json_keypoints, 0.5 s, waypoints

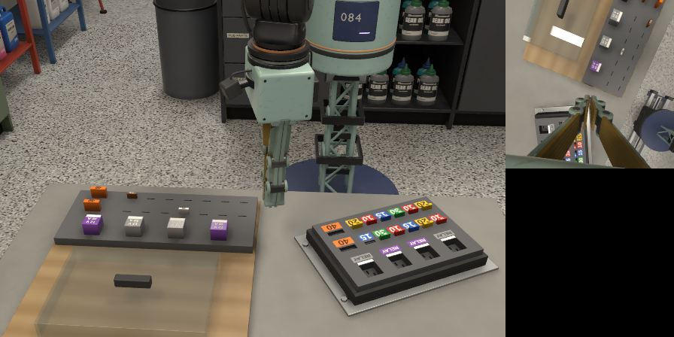R 964 -212 112, 0 -1 -100, -97 -23 0, 4. Base. Camera 1729 -198 659, -84 -5 -55, -6 100 0
{"arm": {"points": [964.2, -210.5, 232.2, 975.7, -209.1, 112.2, 952.8, -214.6, 112.2]}, "base": [0.0, 0.0, 0.000]}

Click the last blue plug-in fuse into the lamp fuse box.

{"arm": {"points": [989.6, -93.1, 223.7, 998.4, -89.7, 103.7, 980.0, -97.4, 103.8]}, "base": [0.1, 0.1, 0.000]}
